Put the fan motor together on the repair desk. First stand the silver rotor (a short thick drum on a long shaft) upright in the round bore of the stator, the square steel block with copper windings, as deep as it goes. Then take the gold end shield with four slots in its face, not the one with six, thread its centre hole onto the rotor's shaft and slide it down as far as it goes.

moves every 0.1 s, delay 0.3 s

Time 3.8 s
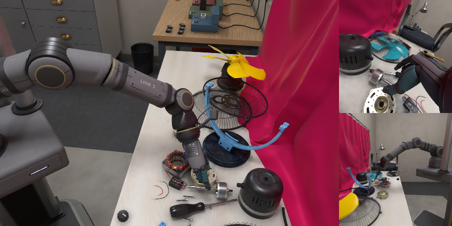C539 R528642361541591496490500400035t513507605i513572606m505537562e441565373

hold
R500501500
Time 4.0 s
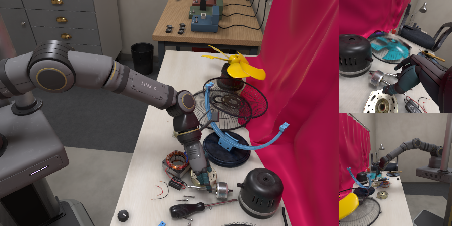C539 R529642360542591496490500401035t513507605i513572606m505537562e441566373

hold
hold
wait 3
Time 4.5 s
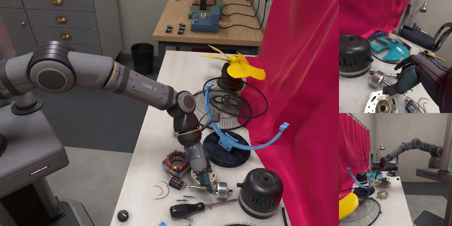C539 R529643360542591496490500401035t513507605i513572606m505537562e441566373

R499501499
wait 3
R506510499
R512519498
R515525498
R515526498
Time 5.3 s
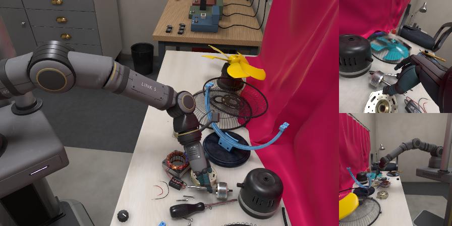C539 R529643360542591496490500401035t513507605i513572606m505537562e441566373

R512524498
R509521499
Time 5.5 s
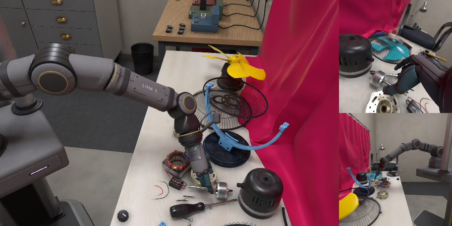C539 R531645360542591496490500401035t513507605i513572606m505537562e443572373

R505515499
R503509499
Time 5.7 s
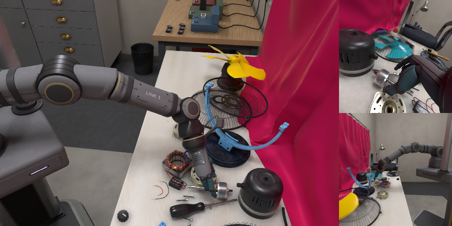C539 R533649360542591495490500401035t513507605i513572606m505537562e443579374

hold
Rt500503500i500498500
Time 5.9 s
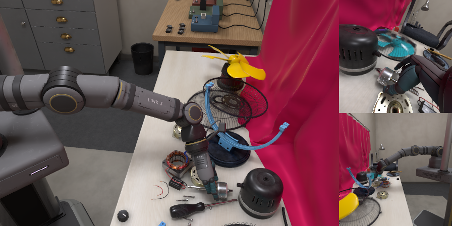C539 R535652359542591495490500401035t513507605i513572606m505537562e443584374

Rt500505500i500496500
hold
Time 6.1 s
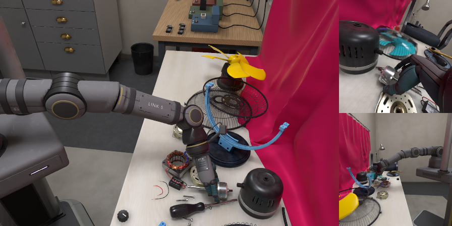C539 R535653359542591495490500401035t513507605i513572606m505537562e443586374

Rt500504500i500496500
Rt499500500i499496500
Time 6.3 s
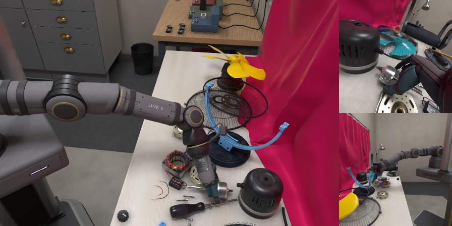C539 R535654359542591496490500401034t513508605i513571606m505537562e443586374

Rt499499500i499495500
Ri500495500
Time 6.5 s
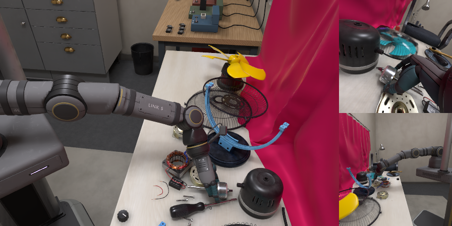C539 R535654359542591496490500401030t513510605i513569606m505537562e443586374

Rt500499500i500494500
Ri500494500
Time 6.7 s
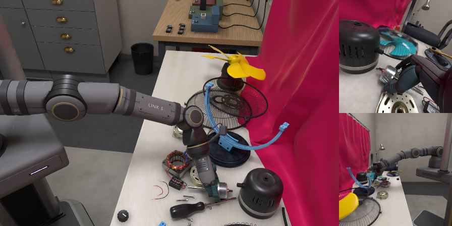C539 R535654359542591495490500401028t513511605i513567606m505537562e443586374

Rt501506500i501493499
Rt501518498i502484496m500500498
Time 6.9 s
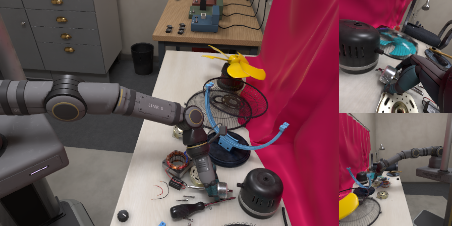C539 R535654359542591495490500401028t513510605i513564606m505537562e443586374

Rt502528494i504476492m500500497
Rt502529493i503475491
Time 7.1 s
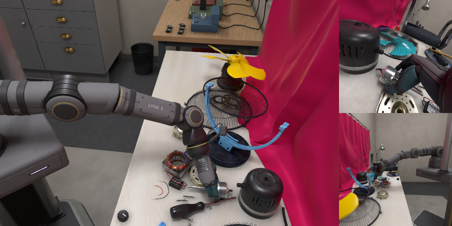C539 R535654359542591495490500401028t513509605i512562606m505537562e443586374

Rt502530492i503473490m500500497
Rm500500497
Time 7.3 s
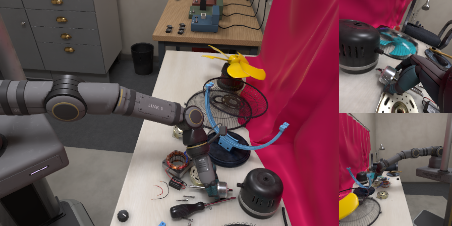C539 R535654359542591496490500401026t513511605i513561605m505537562e443586374

hold
Rm500500497
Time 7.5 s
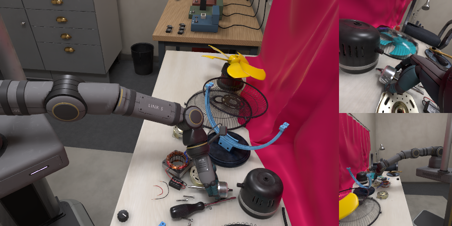C539 R535654359542591496490500401024t512512604i513561605m505537560e443587374

hold
hold
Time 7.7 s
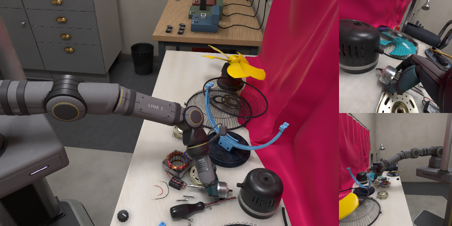C539 R535654359542591496490500401024t512512604i512561605m505537557e443586374

R500494500498498502500m500500498
R500486500495495504500
R500475500492491506500
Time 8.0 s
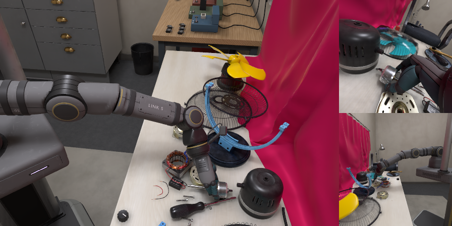C539 R535654359542591496490500401024t512512604i512561605m505537555e443586374

R500467501489487508500m500501498
R498464502487484510500
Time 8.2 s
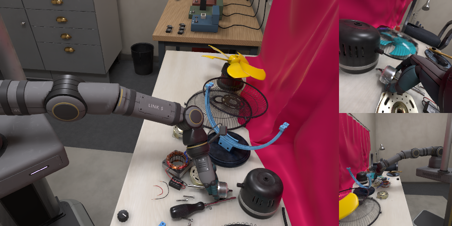C539 R535653359541591495492498400024t512512604i512561605m505537554e443586374

R497466504485483511500
R495471506485482512500
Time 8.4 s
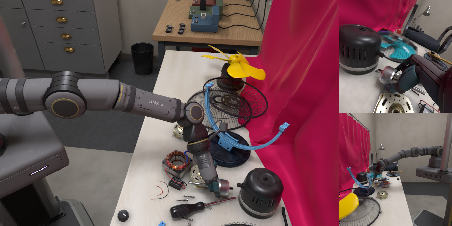C539 R535648359538592493497493400024t512512604i512561605m505537554e443582375

R494476507484482512500
R492480508484482512500
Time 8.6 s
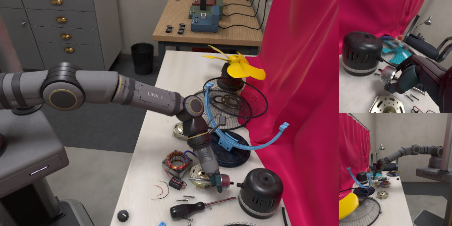C539 R535643360533594489507486401024t512512604i512561605m505538553e443576375

R491483510484482511500
R490486510485483511500e493477507
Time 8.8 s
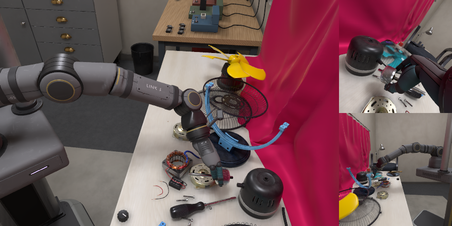C539 R534639361529594484518478404024t512512604i512561605m505538552e442572377

R489488511485483511500e494479505
R488490511485483512500
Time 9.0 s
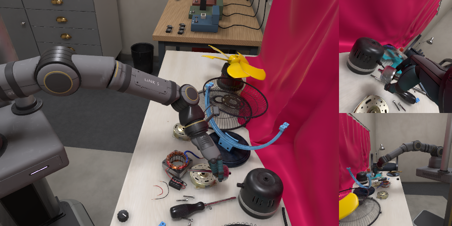C539 R533636362525594478528472408024t512512604i512561605m505538552e441568378

R488491512485482512500
R488492512484482512500
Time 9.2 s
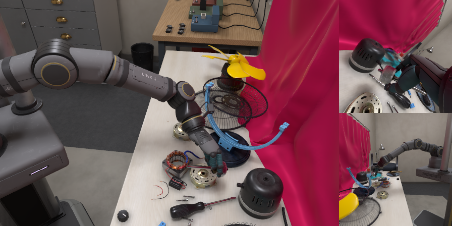C539 R531634363521594473538467414024t512512604i512561605m505538552e440565379

R488492512484482511500
R488492512484482511500
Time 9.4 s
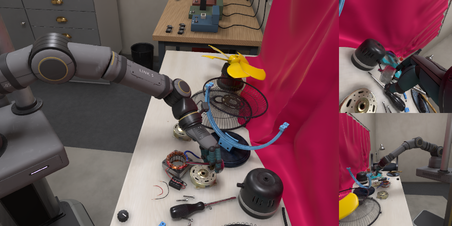C539 R529632365518593467548463421024t512512604i512561605m505538552e439562380

R488493511485482511500
R488494512485482512500
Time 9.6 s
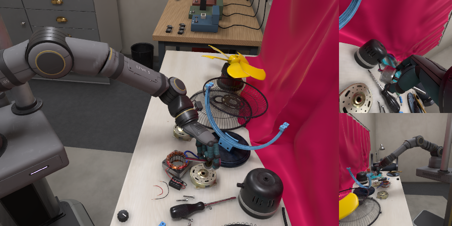C539 R527631367516591461558459429024t512512604i512561605m505538552e438560381

R488494511485483512500
R487495512485483512500
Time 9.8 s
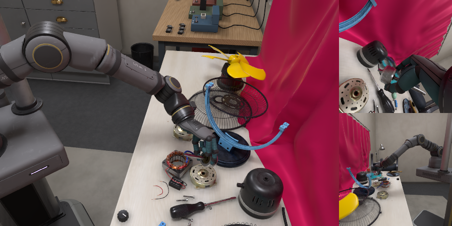C539 R526630368515588455566457439024t512512604i512561605m505538552e436557382

R487496512485483512500
R487497512485482511500
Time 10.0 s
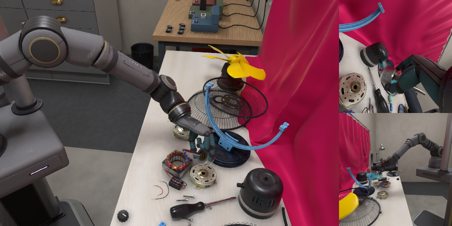C539 R524629370514585450574457449024t512512604i512561605m505538552e435555384

R487497512485482511500
R487498512485482511500
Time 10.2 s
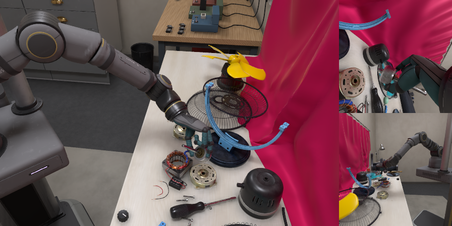C539 R522628372513582444581459459024t512512604i512561605m505538552e434553385

R487499512484482512500
R487500511484483512500
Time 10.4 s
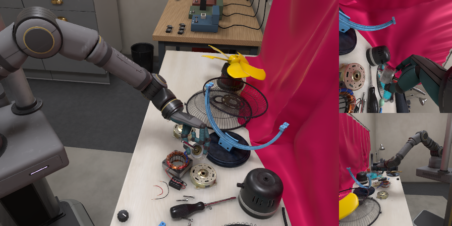C539 R520627373514578439587461470024t512512604i512561605m505538552e432551386

R486500512484483512500
R486500512485483512500
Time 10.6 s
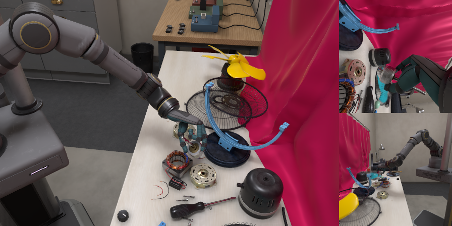C539 R518627375516574434592464482024t512512604i512561605m505538552e431549387

R486501512485482512500
R486501511485482511500
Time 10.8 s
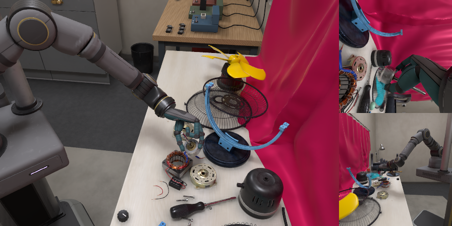C539 R516627377518569430595469493024t512512604i512561605m505538552e429547387

R486502511485482511500
R486503511485482511500
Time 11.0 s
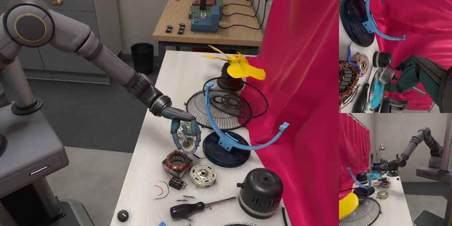C539 R514627379520564426597475505024t513512604i512561605m505538552e428546388

R487505511485483511500
R488510509487485511500
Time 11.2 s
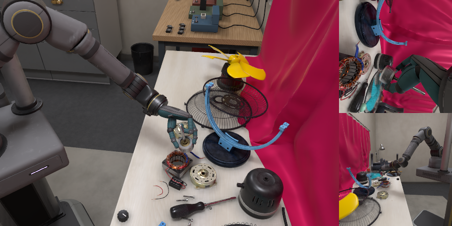C539 R512627380524559423597481516024t513512604i512561605m505538552e427544389

R490516508489487509500
R493520505492491506500
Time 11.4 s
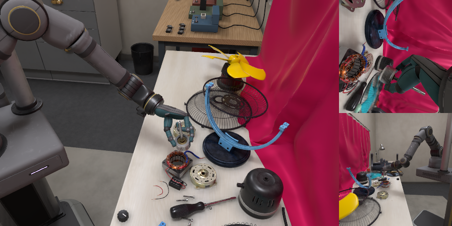C539 R510627382528555421596489526024t513512604i512561605m505538552e425543389

R496521502
R498517500
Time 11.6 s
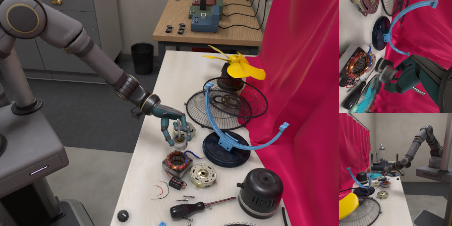C539 R509629383531551420594496534024t513512604i512561605m505538552e425543390

R499512500
hold
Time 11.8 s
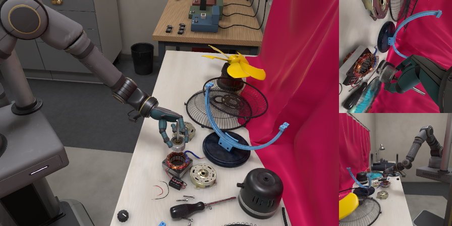C539 R508632384533549419593499537024t513512604i512561605m505538552e426545391

hold
hold
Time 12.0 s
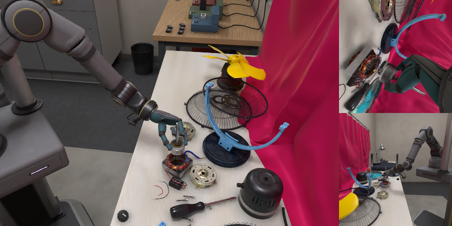C539 R508634384533548419593500538024t513512604i512561605m505538552e427546391

hold
hold
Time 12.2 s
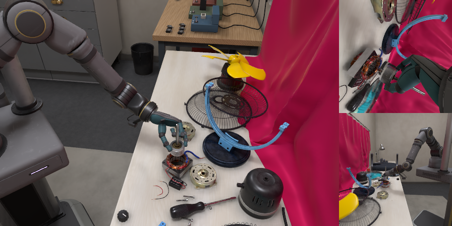C539 R508635384533548419593500538024t513512604i512561605m505538552e427546391

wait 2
R501504497504500502500
R502508494507500503500
R502512494
R501515496
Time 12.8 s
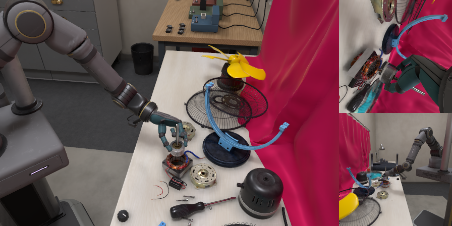C539 R508635384533549419593500538024t513512604i512561605m505538552e427546391

R500514498
R500512499501499500500t500528493
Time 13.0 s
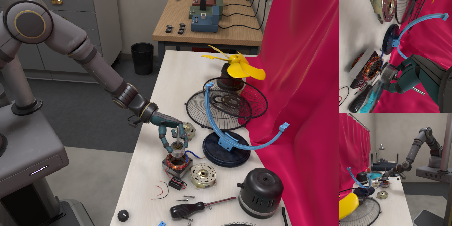C539 R509637383532553421593500538024t513512604i512561605m505538552e427546390

R500510498
R500509498502500501500
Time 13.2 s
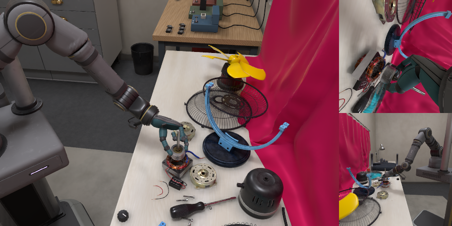C539 R509639383532554422593500538024t513512604i512561605m505538552e428548390

R500508498504500502500
R500507498505500502500
